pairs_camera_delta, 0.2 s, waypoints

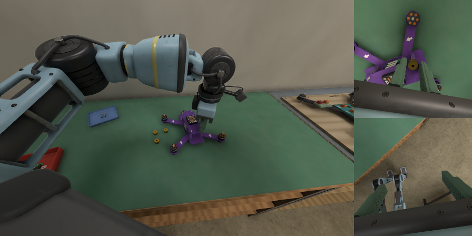R 395 118 144, 0 72 69, 95 22 -24, 110. L 93 29 424, 0 73 69, -32 65 -69, 25. Base. Head 19 44. Camera 390, 0 -72 -69

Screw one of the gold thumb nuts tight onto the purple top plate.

R: position x=+0 y=+0 z=+0 | L: position x=+0 y=+0 z=+0 rotation rx=+0.1 ry=+0.0 rz=-0.1 | base forward=+0 left=+0 turn_left=+0.0
